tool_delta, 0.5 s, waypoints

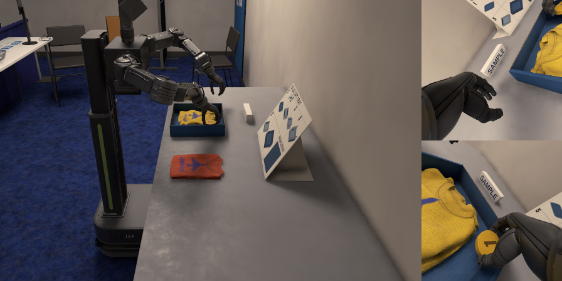R 2 749 1637, 0 100 -1, 92 0 40, 48, tips 12 9 105, 17 69 105, 3 70 105, -11 64 102, -23 66 91. L 36 721 1963, 1 100 0, -90 1 43, 26, tips 12 -20 105, 18 -59 105, 3 -58 105, -11 -59 102, -24 -60 92. Base. Camera 808, 0 46 89, 100 -1 0

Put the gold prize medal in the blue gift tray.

R501501505500500500485t501519497i500488498m500493499r500499500l500500500 L499500501500500500499t500500500i500500500m500499500r501499500l500500500 B501500500
